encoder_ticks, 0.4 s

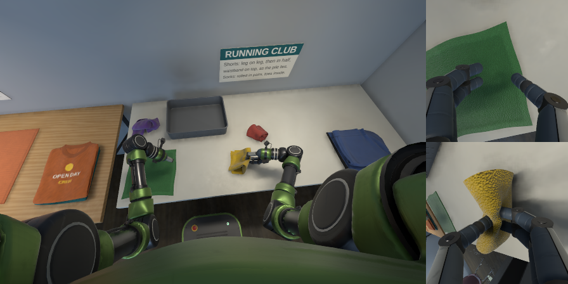R joints 35 0 78 73 -103 74, 441 -250 874, 19 57 -80, -25 -76 -60, 4, tips 0 -12 143, 12 10 144, -12 9 144. L joints 9 1 96 35 -105 57, 490 220 898, 26 0 -97, -42 -90 -11, 42, tips 0 30 145, 12 -29 147, -12 -29 146. Torso joints 752. Base. Camera 98 -8 1740, 48 -5 -87, -11 -99 0
2447,2051,2933,2882,873,2890,4,0,-12,143,12,10,144,-12,9,144,2156,2054,3143,2451,851,2691,42,0,30,145,12,-29,147,-12,-29,146,752,0,0,2048

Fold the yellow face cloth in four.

2522,2114,2768,2879,815,2783,0,0,15,127,12,-9,135,-12,-9,135,2156,2054,3144,2451,851,2691,42,0,31,146,12,-28,146,-12,-28,146,752,0,0,2048
